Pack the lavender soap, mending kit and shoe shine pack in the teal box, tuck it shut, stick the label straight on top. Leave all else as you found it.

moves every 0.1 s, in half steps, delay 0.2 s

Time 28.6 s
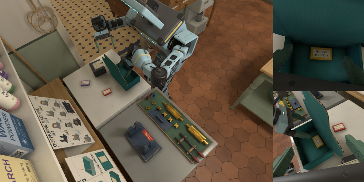C558 R418713478526557422405500468110e402735576 L447743442447580471451500587106e514696391

L531456471502536510500
L531458471504536510500e613502469
L529460473509536512500
L529462473509534512500
L529466473507534512500
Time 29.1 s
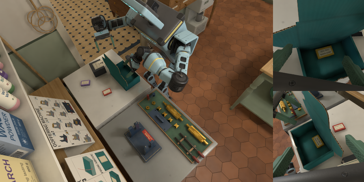C558 R418713478526557422405500468110e402735576 L456731434434575493484495599106e542695380

L527466473505536512500
L523466473503536514500
L517468473499534514500
L513470473497534514500
L511472475495534514500
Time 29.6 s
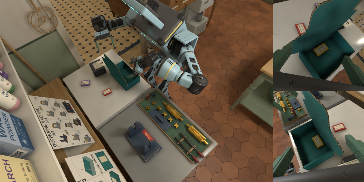C558 R418713478526557422405500468110e402735576 L463721427428566521519489598106e568700378

L511476475491534516500
L509478478491532516500
L505486486494518508500
L502494496498506502500
hold
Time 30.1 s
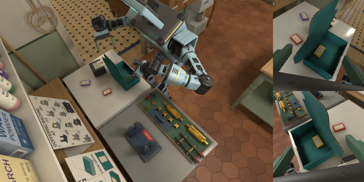C558 R418713478526557422405500468110e402735576 L466713420429558541549499587106e577704379

hold
hold
hold
B504500500
B512499501
L496502496 B519498502
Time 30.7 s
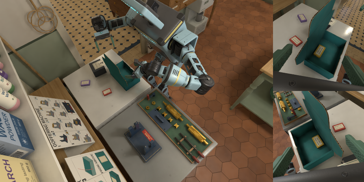C558 R418713478526557422405500468110e402735576 L466713419430557542552500586106e577704379

B517498501
hold
hold
hold
hold
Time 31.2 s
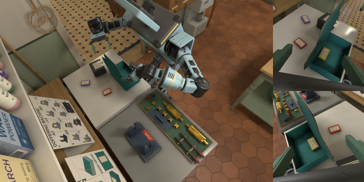C558 R411713473527558423405501468110e396735571 L460713415430558542551500586106e571704376

hold
hold
hold
hold
hold
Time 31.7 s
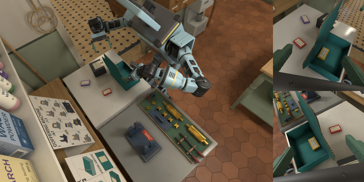C558 R412713474526557423405500468110e397735572 L461713415430557542551500586106e571704376

hold
R463508482508502500500 L467510477504510500500
R428518461516502499500 L434520455510518502500
R414530452518504499500 L420528447512522501500
R418540454516506501500 L420530451510524502500
